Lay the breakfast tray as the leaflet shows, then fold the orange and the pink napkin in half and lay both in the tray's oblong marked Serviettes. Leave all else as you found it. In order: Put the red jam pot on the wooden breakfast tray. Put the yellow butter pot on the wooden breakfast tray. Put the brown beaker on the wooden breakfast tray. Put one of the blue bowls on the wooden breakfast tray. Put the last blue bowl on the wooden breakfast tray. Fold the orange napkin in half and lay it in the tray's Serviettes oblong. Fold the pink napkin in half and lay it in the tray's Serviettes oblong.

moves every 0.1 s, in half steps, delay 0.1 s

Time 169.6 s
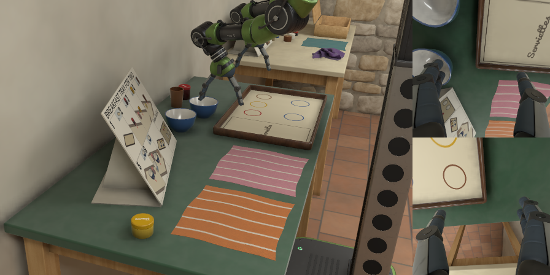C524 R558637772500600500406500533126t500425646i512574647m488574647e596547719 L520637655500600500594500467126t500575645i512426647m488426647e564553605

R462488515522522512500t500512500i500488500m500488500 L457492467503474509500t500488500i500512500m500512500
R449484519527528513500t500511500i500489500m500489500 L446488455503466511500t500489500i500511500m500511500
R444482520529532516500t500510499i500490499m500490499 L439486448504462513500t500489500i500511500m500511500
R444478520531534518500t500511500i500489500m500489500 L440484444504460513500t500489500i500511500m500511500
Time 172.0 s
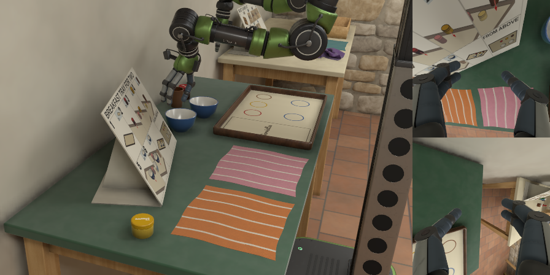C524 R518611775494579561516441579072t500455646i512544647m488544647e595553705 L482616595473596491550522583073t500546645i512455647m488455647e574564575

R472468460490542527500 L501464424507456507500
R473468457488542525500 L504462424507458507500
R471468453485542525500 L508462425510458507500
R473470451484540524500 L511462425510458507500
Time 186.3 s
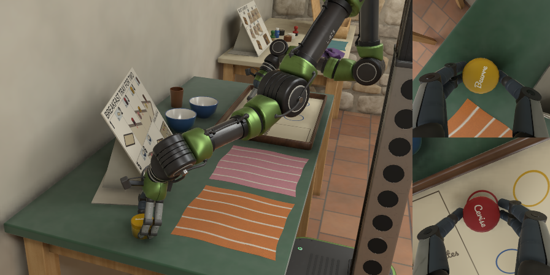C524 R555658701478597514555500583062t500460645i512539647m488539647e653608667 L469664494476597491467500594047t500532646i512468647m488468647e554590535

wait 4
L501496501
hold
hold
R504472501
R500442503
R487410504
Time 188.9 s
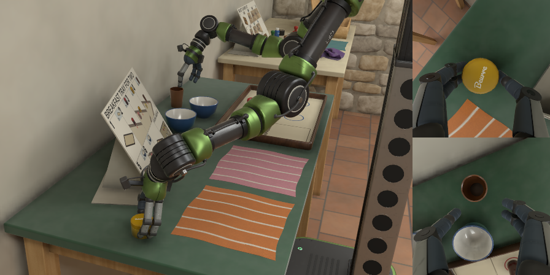C524 R484640716479597514555500583074t500454645i512545647m488545647e587595694 L469664494476597491467500594046t500532645i512468647m488468647e554590535

hold
hold
hold
hold
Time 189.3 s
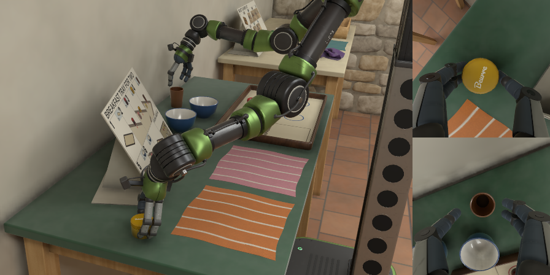C524 R476640718479597514555500583074t500454645i512545647m488545647e580589696 L469664494476597491467500594046t500532645i512468647m488468647e554590535

R501498501
R501510501
R501528504
R501552507
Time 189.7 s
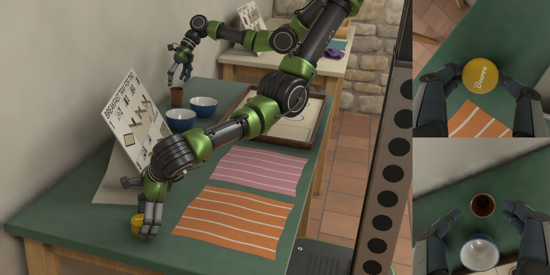C524 R476641718478597514555500583074t500454645i512545647m488545647e580589696 L469664494476597491467500594046t500532645i512468647m488468647e554590535

R501570507
R503574506
R503568503
R504550501
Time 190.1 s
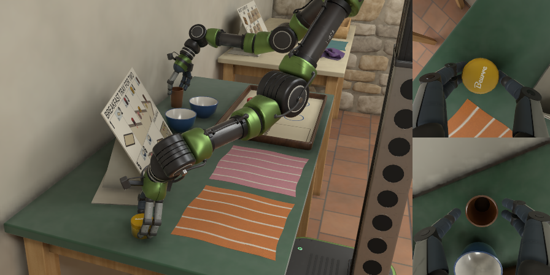C524 R476652719479597514555500583074t500454645i512545647m488545647e579589697 L469663494476597491467500594046t500532645i512468647m488468647e554590535

hold
hold
hold
Rt500508500i500492500m500492500
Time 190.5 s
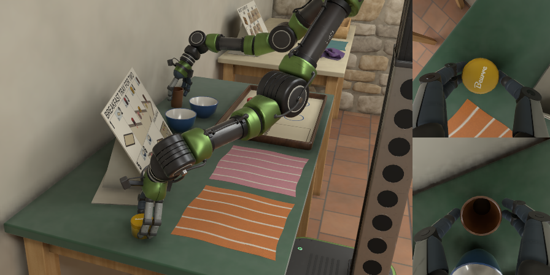C524 R476657719478597514555500583074t500454645i512545647m488545647e578588697 L469663494476597491467500594046t500532645i512468647m488468647e554590535

Rt500512500i500488500m500488500
Rt500512500i500488500m500488500
Rt500512500i500488500m500488500
Rt500509500
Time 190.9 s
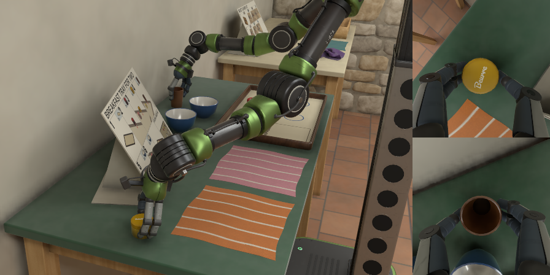C524 R476657719478597514555500583052t500465646i512534647m488534647e579588697 L469663494476597491467500594046t500532645i512468647m488468647e554590535

Rt500503499i500498499m500498499
Rt500506498i500496498m500495498
Rt500511497i500492498m500492498
hold
R503498500t500512497i500491498m500490498
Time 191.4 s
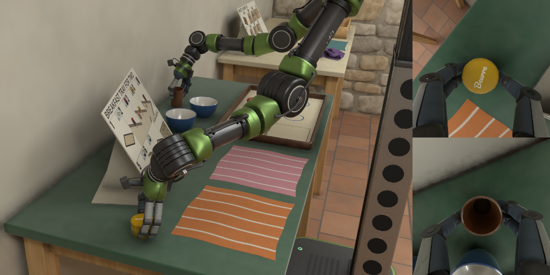C524 R476657719478597514555500583045t500469645i512531646m488531646e579588697 L469663494476597491467500594046t500532645i512468647m488468647e554590535

Ri500490498
hold
Rt500511498
hold
hold
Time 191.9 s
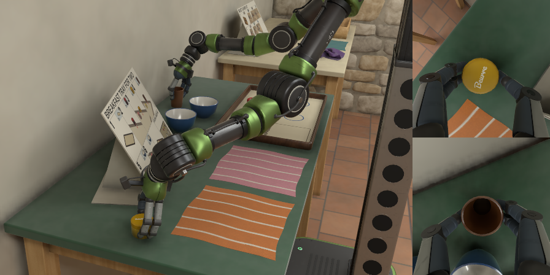C524 R476657719478597514555500583044t500469645i512531646m488531646e579588697 L469663494476597491467500594046t500532645i512468647m488468647e554590535

hold
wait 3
R504470501 L504466501
R507440502 L503436503
R521406505 L505398511
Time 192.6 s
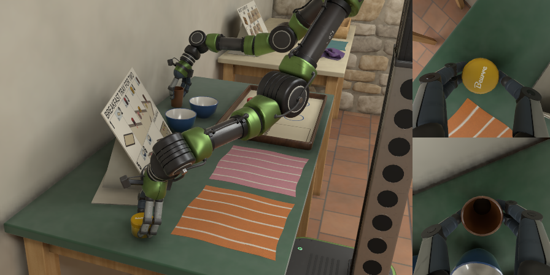C524 R476655719478597514555500583044t500469645i512531646m488531646e579588697 L469662494476597491467500594046t500532645i512468647m488468647e554590535

R544390508500502500500 L509378527501504501500
R576398513500504500500 L519378557501510501500
R607422519 L528398590500516500500
R630454522499506499500 L536432618500522500500
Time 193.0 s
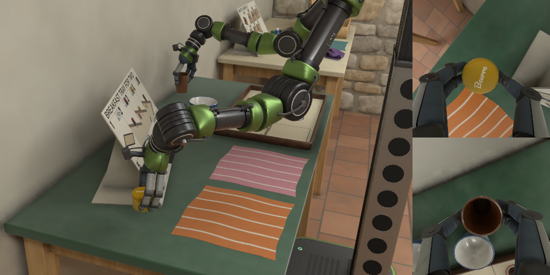C524 R485638720478596515556500583044t500469645i512531646m488531646e588595695 L471642500475596493471500596046t500532645i512468647m488468647e559595540

R640476524499506499500 L541462635500524500500
R645490524499508499500 L541484644500526500500
R647496525500508497500 L541494646500526500500
R648500524 L543498648501526499500
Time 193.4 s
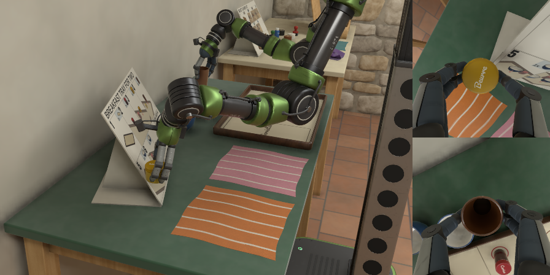C524 R504635723479597515559501581044t500469645i512531646m488531646e600602693 L476638519474596495482500598046t500532645i512468647m488468647e564600549

R642500524501506499500 L544498647501526499500
R626500521500506500500 L544498647501526499500
R600500515 L544496647500526500500
R565500510 L541498646501526501500
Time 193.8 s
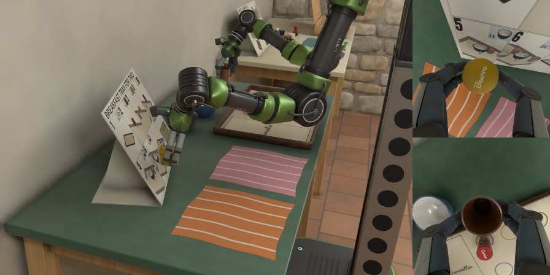C524 R526635727479597516561500579044t500469645i512531646m488531646e616608689 L482638543474597499496500600046t500532645i512468647m488468647e573606559

L541498646503526500500
L541498646503526500500
L541498646501526499500
R503498500 L543498645500526500500
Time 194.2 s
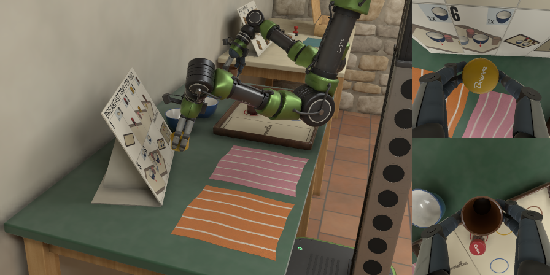C524 R531635728480597516562500578044t500469645i512531646m488531646e621609686 L489638566474597503511500599046t500532645i512468647m488468647e581608567

L543498645500528500500
L543498645501526501500
L543498645503526500500
L543498645503526500500
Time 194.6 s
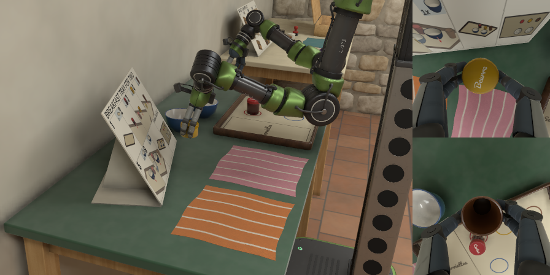C524 R531635728480597516562500578044t500469645i512531646m488531646e621609686 L495638590475597506525501597046t500532645i512468647m488468647e587610571

L543498645501526499500
L543498645501526499500
L543498645501526499500
L541498646503526500500
